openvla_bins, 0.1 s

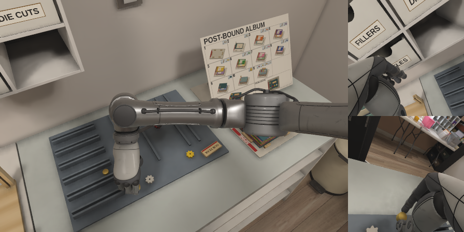R -107 198 678, 0 67 74, -1 74 -67, 7, tips 16 34 134, 17 65 136, 7 47 73, -11 45 65. L -338 12 405, 0 68 74, 65 56 -51, 104, tips 9 10 133, 25 -112 135, 7 -113 135, -11 -113 131. Base. Camera 1473, 0 -67 -74

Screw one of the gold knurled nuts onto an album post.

128 127 127 128 128 128 0 128 128 128 128 128 128 128 128 128 128 128 128 128 128 128 128 128 128 255 128 128 128 128 128 128 128 128 128 128 128 128 128 128 128
